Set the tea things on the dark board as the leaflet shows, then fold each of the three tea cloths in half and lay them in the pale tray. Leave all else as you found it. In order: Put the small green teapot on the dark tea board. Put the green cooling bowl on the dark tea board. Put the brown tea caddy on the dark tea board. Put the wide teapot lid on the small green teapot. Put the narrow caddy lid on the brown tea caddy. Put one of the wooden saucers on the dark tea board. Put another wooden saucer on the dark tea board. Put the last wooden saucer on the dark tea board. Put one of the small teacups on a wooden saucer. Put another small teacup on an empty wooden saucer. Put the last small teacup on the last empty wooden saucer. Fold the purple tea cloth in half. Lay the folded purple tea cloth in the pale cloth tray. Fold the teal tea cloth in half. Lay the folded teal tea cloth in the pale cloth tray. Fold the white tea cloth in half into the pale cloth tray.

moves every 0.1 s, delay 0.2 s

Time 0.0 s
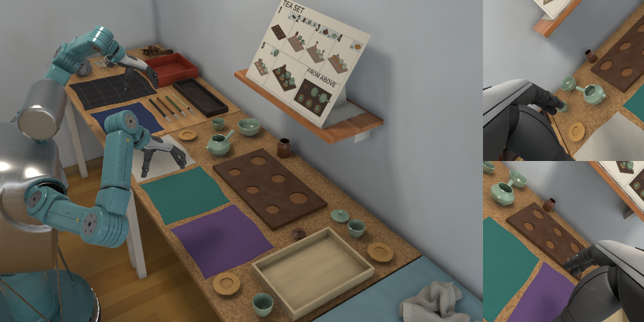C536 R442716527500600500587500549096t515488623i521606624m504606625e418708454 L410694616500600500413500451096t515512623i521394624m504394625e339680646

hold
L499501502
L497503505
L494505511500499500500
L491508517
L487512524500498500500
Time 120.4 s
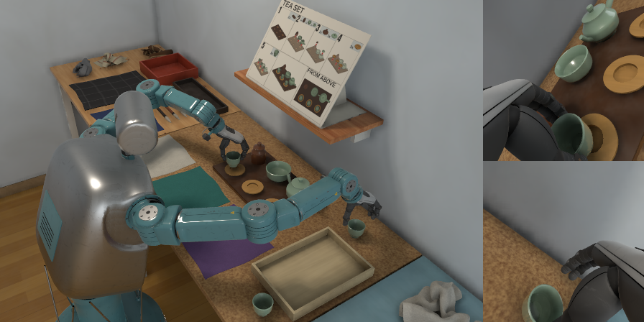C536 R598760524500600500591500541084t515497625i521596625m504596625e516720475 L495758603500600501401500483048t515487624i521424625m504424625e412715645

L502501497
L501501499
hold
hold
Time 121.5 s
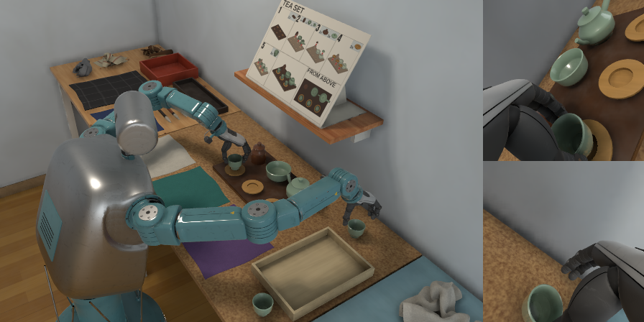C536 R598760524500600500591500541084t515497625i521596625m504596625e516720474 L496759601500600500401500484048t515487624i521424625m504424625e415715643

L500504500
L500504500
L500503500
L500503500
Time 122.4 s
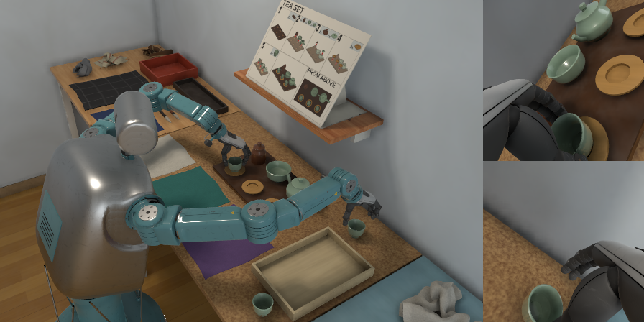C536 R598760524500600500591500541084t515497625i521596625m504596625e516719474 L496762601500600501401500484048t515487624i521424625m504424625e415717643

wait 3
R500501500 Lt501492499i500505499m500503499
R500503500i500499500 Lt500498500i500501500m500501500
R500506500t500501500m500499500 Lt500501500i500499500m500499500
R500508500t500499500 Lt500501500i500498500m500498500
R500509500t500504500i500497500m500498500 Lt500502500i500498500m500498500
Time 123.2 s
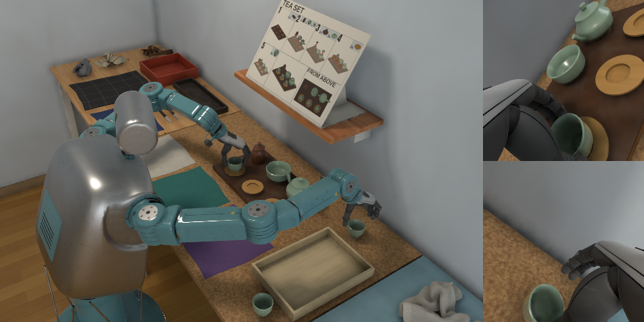C536 R598761524500600500591500541084t515497625i521596625m504596625e516720474 L496762601500600500401500484050t515488624i521423625m504423625e415717643

R500511499t500501500i500499500m500499500 Lt500502500i500497500m500497500
R500511499t500504500i500497500m500498500 Lt500506500i500492500m500493500
R500510500t500499500i500501500m500500501 Lt500510500i500487500m500487500
R500508500m500501500 Lt500511500i500487500m500486500
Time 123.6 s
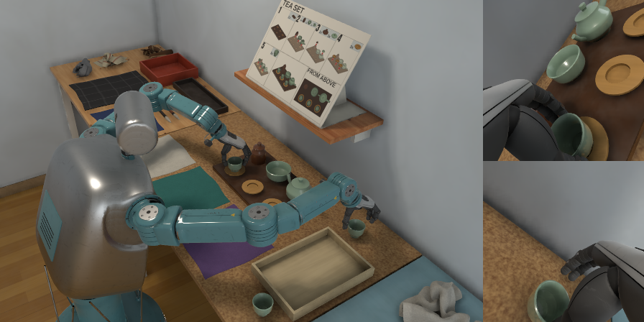C536 R598765524500600500591500541080t515499625i521594625m504595625e516721474 L496762601500600501401500484055t515490624i521420625m504420625e415717643

R500506500m500501500 Lt500507500
R500504500 Lm500496500
R500503500
hold
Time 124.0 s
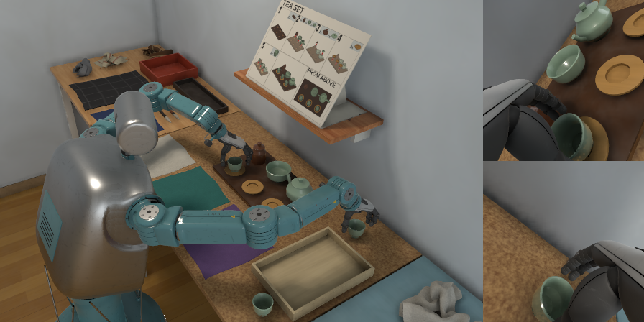C536 R598768524500600500591500541082t515499625i521594625m504595625e516723473 L496762601500600501401500484080t515501624i521406626m504406625e415717643

hold
hold
Rt500504500i500495500m500495500 L500497500
L500493500
Rt500504500i500495500m500495500 L500486500
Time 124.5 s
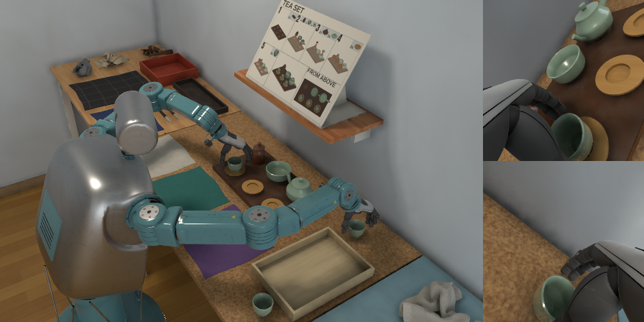C536 R598769524500600500591500541082t515498625i521594625m504595625e517723473 L496762601500600501401500484081t515501624i521406625m504406625e415717643

Rt500504500i500495500m500495500 L498482500500501501500t500498500
Ri500494500m500495500 L490482502500505500500i500501500m500501500
Rt500504500i500495500m500495500 L481486504500509500500t500497500i500502500m500503500
Rt500504500i500495500m500495500 L473492506500513500500t500496500m500502500
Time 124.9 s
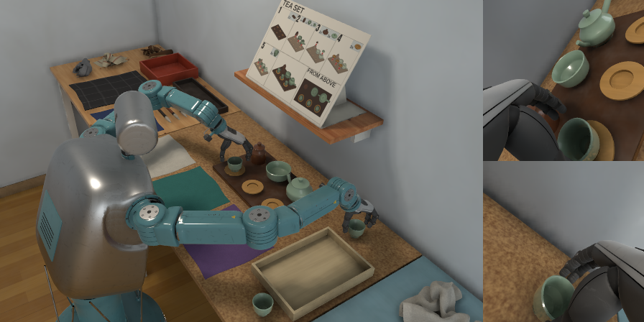C536 R598769524500600500591500541069t515504625i521587625m504588625e517723473 L495756601500600500401500485080t515501624i521406625m504406625e415715643

Ri500495500m500495500 L470496505499515500500t500491501i500505501m500503501
Rt500504500i500495500m500495500 L468499506499516501500t500497500i500503500m500503500
Rt500504500i500495500m500495500 L468499506500516501500t500496500m500502500
Rt500504500i500495500m500495500 L468499506500516501500t500500499i500499500m500502500
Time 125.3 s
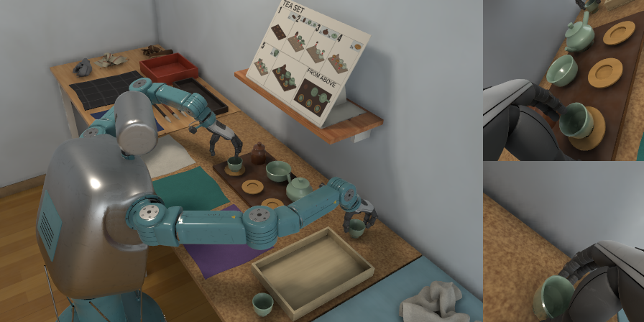C536 R598769524500600500591500541059t515508625i521581625m504582625e517723473 L484753603500600500400500504070t515494625i521409626m504409625e405715649

Rt500504500i500495500m500495500 L468499506500516500500t500498500i500504500m500504500e468504510
Rt500499500i501500500m500495500 L469498506500516500500t500498500i500502500m500501500
Ri500501500m500495500 L469498506500515501500t500493500i500505500m500502500
Rt500503500i500498500m500499500 L470499506499515501500t500498500i500501500m500504500
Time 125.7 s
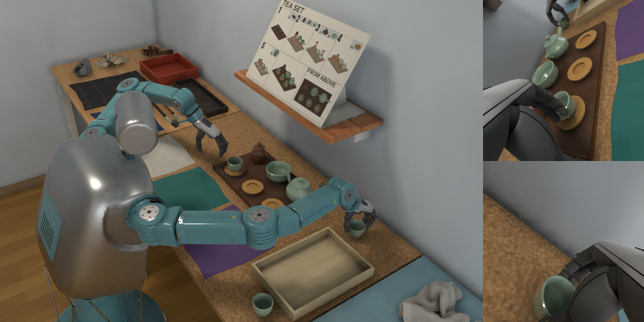C536 R598769524500600500591500541051t515510625i521576625m504576626e517724473 L471753605500600501404500527066t515493624i521412626m504412625e392718654

Rt500509499i500495499m500499499 L472499506499514501500t500498500m500501500
Rt500514499i500492499m500498499 L475499505500513501500t500495500i500503500m500503500
Rt500513499 L479499504500511501500t500499500i500504500m500503500
Rt501513499i499491499m500495499 L483499503500508500500
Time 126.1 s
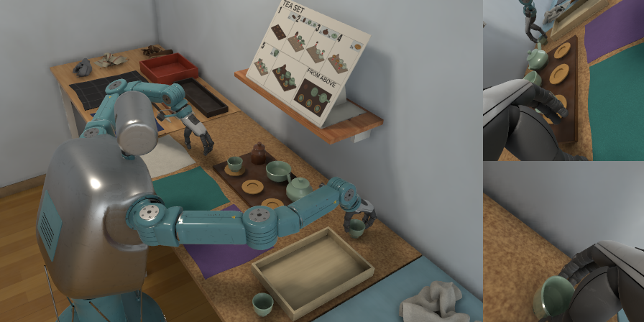C536 R598768524500600500591500541050t515511624i521576625m504575625e517724473 L458752608500600500412500547060t515489624i521414626m504414625e379721656

Rm500494499 L487499502500506500500t500498500i500501500
L491500501500504501500t500501500i500501500
Rm500495499 L495500501500503501500
L498500501
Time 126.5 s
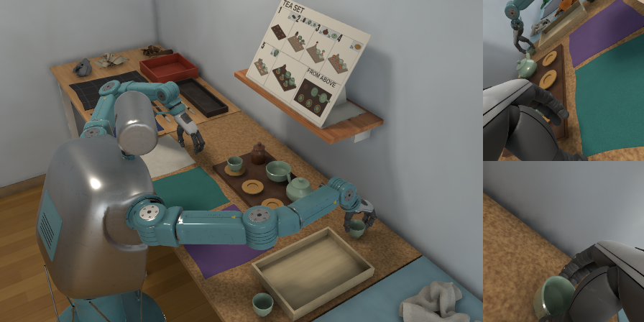C536 R598769524500600500591500541048t515512624i521575625m504575625e517724473 L452751609500600500418500557054t515486624i521418626m504417625e373723657

hold
hold
R500498500
R499496500
R499492500
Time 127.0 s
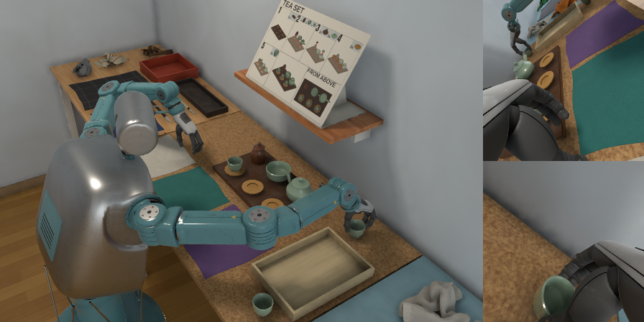C536 R598769524500600500591500541048t515512625i521575625m504575625e517724473 L451752609499600500419499558055t515488624i521418626m504417625e372723657

R499488499
R499483499
R497480499
R492480499500499500500
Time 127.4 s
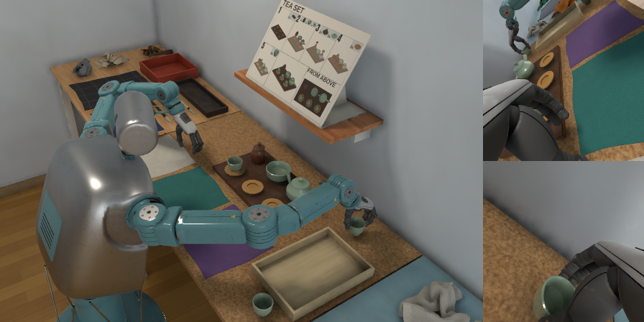C536 R598765524500600500591500541048t515512625i521575625m504575625e516722473 L451752609499600500419499558055t515488624i521418626m504417625e372723657

R487483498500498500500
R479489497500496500500e494492476
R471494496500495500500t499513499
R467498495500495501500
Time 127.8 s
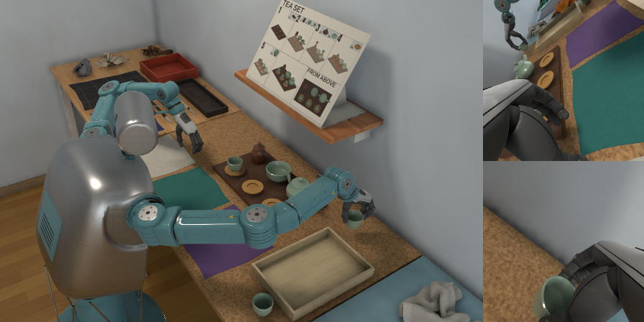C536 R594757523500600500590500543048t515512625i521575625m504575625e516719470 L451752609499600500419499558055t515488624i521418626m504417625e372723657

R466499496500494501500
R466499496500494500500
R465499496500494500500
R466500496500494501500
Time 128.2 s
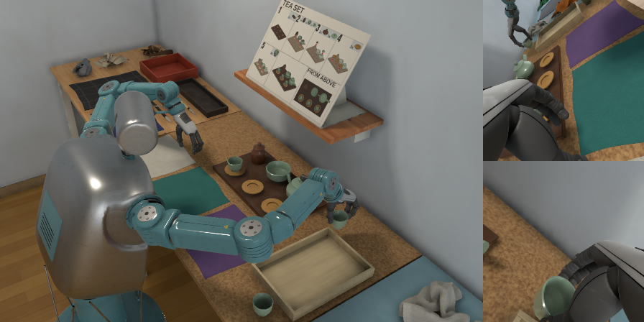C536 R580756521500600500587499550048t514512625i521575625m504575625e512718456 L451752609499600500419499558055t515488624i521418626m504417625e372723657

R467499498500494501500
R468499500500494501500
R468499501500494501500
R470500504500493501500e493500488
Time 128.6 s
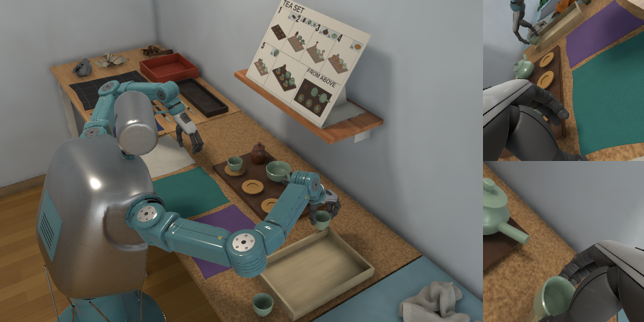C536 R566756520501600500582499557048t514512625i521575625m504575625e508720446 L451752609499600500419499558055t515488624i521418626m504417625e372723657

R471500507500493501500e494497491
R472500510500493500500t501513499e497499496
R474499512500494500500e499499499
R476500515500494501500
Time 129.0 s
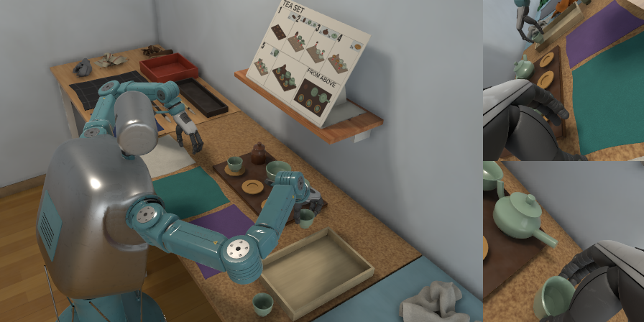C536 R553756522500600500576500565048t514512625i521575625m504575625e505720441 L451751609499600500419499558055t515488624i521418626m504417625e372723657

R477500518500493501500
R477500520500493500500
R479500522500493500500
R480500525500493501500
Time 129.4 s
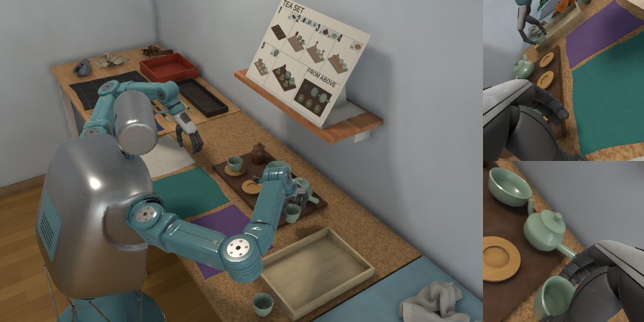C536 R543756528500600500570500572048t514512625i521575625m504575625e505720441 L451752609499600500419499558055t515488624i521418626m504417625e372723657

R481501528500493501500
R482501529500493500500
R483500529501493500500e508492520
R483500529501493500500e507490521
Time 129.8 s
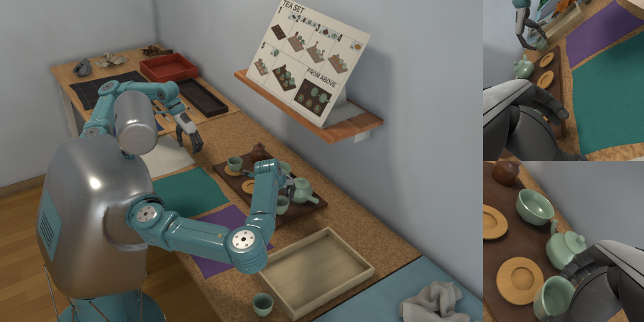C536 R535756539500600500562500578048t514512625i521575625m504575625e508718447 L451752609499600500419499558055t515488624i521418626m504417625e372723657

R482500530500493500500
R482501530500493500500
R483501529500493500500
R483500528500493500500t502514499
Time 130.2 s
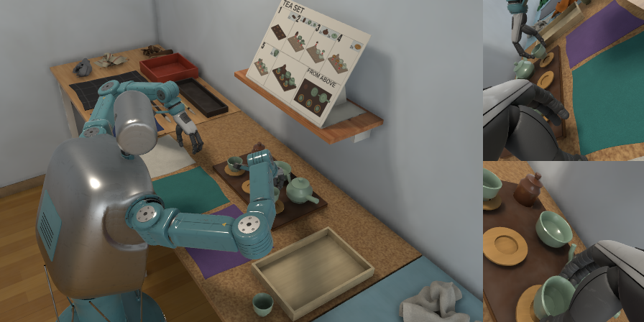C536 R527756552500600500554500584048t514512625i521575625m504575625e511715457 L451751609499600500419499558055t515488624i521418626m504417625e372723656

R483500527501493500500
R485500525501494500500
R487501523500495500500e503496521
R488502520500496500500e501493519
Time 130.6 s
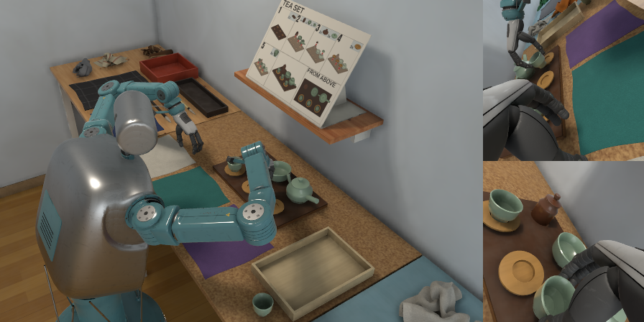C536 R520756563500600500545500589048t515512625i521575625m504575625e514714467 L451752609499600500419499558055t515488624i521418626m504417625e372723656

R490503517e501497518
R491502514501499500500e501500516
R493504513e501500513
R495503511
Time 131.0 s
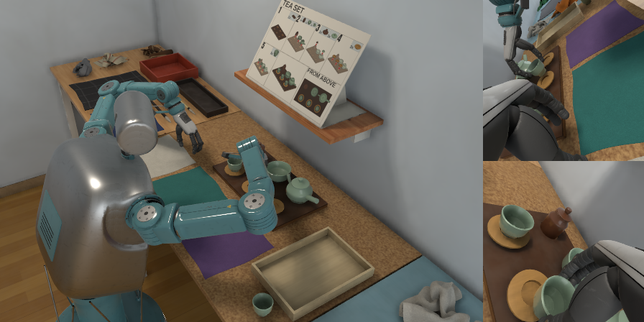C536 R515757571500600500541500591048t516512625i521575625m504575625e515712475 L451751609499600500419499558055t515488624i521418626m504417625e372723657

R495502508
R497501505
R499501503t500513499
hold
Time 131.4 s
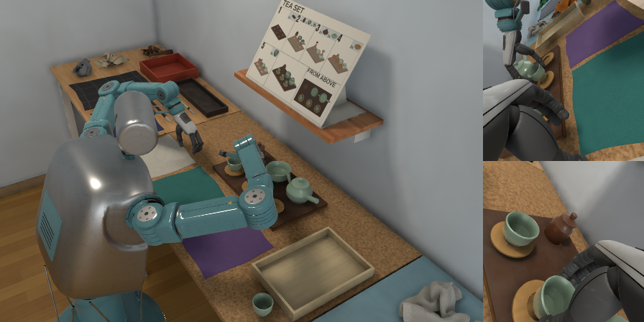C536 R513759575500600501541500591048t516512625i521575625m504575625e515712480 L451751609499600500419499558055t515488624i521418626m504417625e372723657

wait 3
R500501500
R500503500
R499504500
R500504500
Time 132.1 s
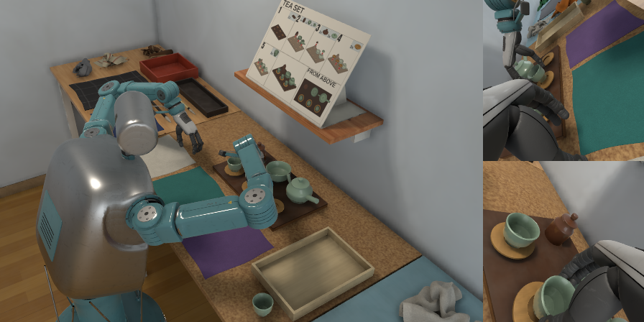C536 R513759576500600501541499591048t515512625i521575625m504575625e515712481 L451752609499600500419499558055t515488624i521418626m504417625e372723657

R500504500
R500505500
R500505500
R500503500
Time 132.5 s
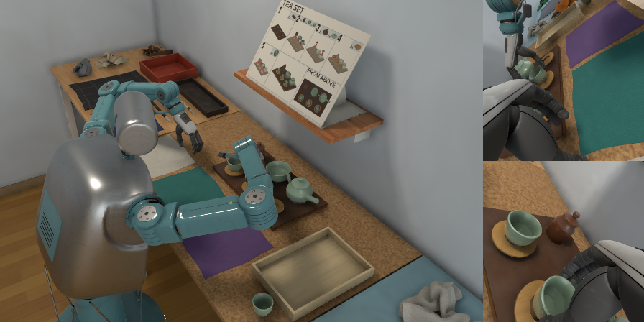C536 R513761576500600501541499591048t515512625i521575625m504575625e515713481 L451752609499600500419499558055t515488624i521418626m504417625e372723657

R500502500
R500502500
hold
R500500500
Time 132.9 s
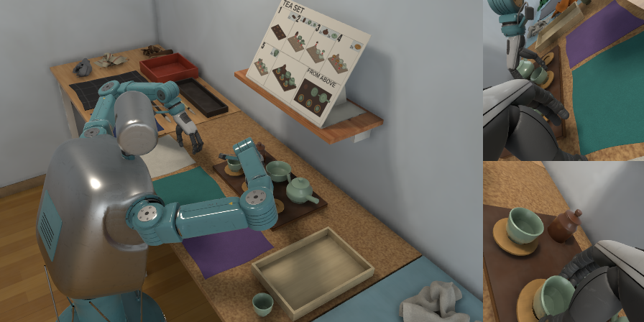C536 R513762576500600501541500591048t515512625i521575625m504575625e515714481 L451752609499600500419499558055t515488624i521418626m504417625e372723657

hold
Rt499513499
hold
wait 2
Rt500512499i500493499
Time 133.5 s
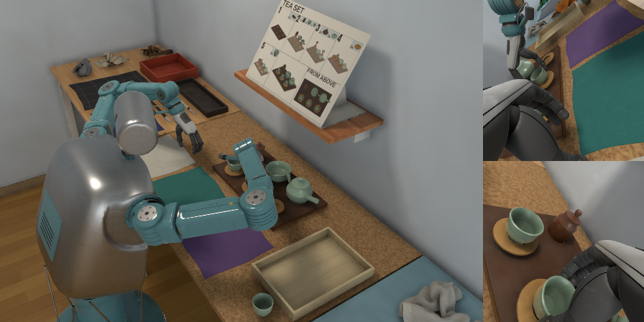C536 R513762576500600501541500591048t514512625i521575625m504575625e515714481 L451752609499600500419499558055t515488624i521418626m504417625e372723657

Rt500505500i500497500m500498500
Rt500499500i500501500m500501500
Rt500499500
Rt500499500i500502500m500502500
Rt500498500i500502500m500502500
Rt500496500i500504500m500504500
Rt500492500i500511500m500512500
Rt501488500i500516500m500516500
Rt501491500m500513500
Rt501497500
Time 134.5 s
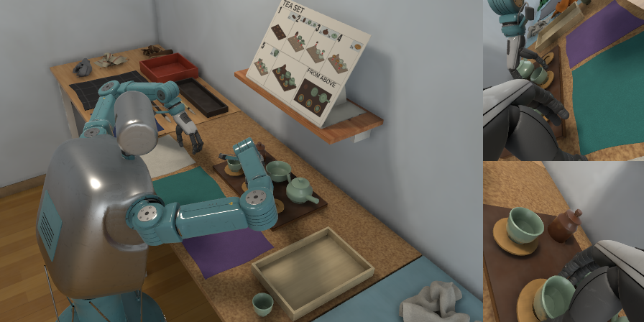C536 R513762576500600501541500591061t514506625i521581626m504581626e515714481 L451752609499600500419499558055t515488624i521418626m504417625e372723657

hold
hold
hold
R500497500
R500492499
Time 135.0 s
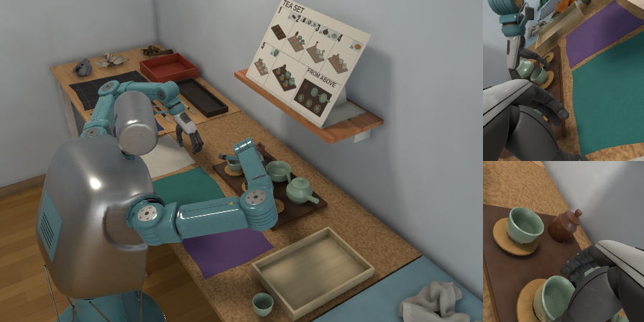C536 R513762576500600501541500591081t515498625i521594626m504594626e515714481 L451752609499600500419499558055t515488624i521418626m504417625e372723657

R500484499
R500480497499499500500
R500482486499497500500
R501488473500496500500
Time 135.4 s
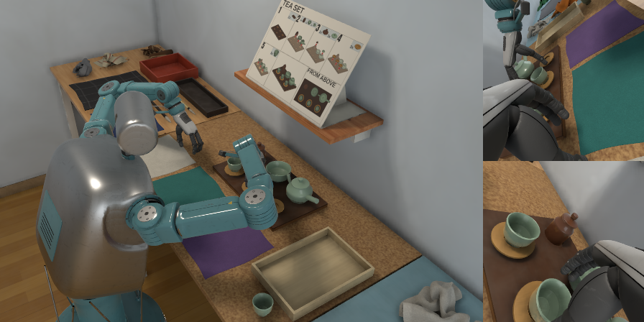C536 R513758575500600501541500591081t515499625i521594626m504594626e515712481 L451751609499600500419499558055t515488624i521418626m504417625e372723657

R502494463500495500500
R502499459500494500500
R503501457500494500500e491507455
R503501456500494500500i500501500m500501500
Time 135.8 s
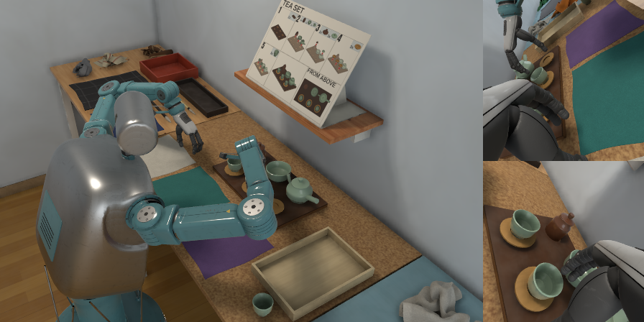C536 R513753564500600500535500594081t515499625i521594626m504594626e514712471 L451751609499600500419499558055t515488624i521418626m504417625e372723657

R502501457499494500500
R502502457499494501500
R502501457499493501500
R502501457500493500500
